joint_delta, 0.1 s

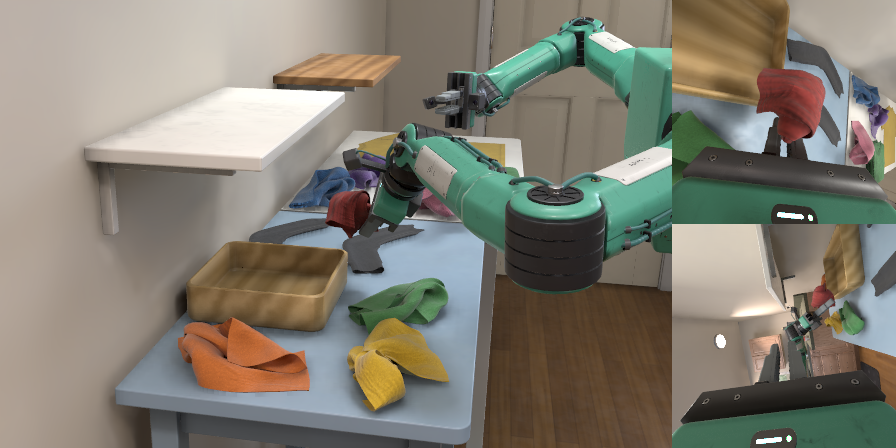R joints 123 71 -132 130 -134 -24 -45, 490 -145 1075, 31 95 4, 0 5 -100, 13. L joints 80 56 -82 122 68 -54 76, 582 143 913, 47 -47 -75, -5 -86 51, 9. Torso joints 534. Base. Camera 376 1408 1328, 19 -93 -31, -98 -21 1

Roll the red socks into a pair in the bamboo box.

L485491506468488518521498 B500500500
